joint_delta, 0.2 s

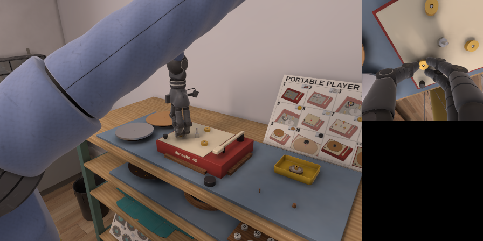R joints 125 22 -123 112 -61 24 -67, 699 -60 88, -1 0 -100, -45 -89 0, 12, tips 0 -19 176, 15 17 177, -15 16 176. Torso joints 569. Base. Camera 29 -657 506, 69 61 -39, 65 -76 -3

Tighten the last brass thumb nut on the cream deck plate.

R484510522498474492737488t500507497i500497499m500500500 B500500500
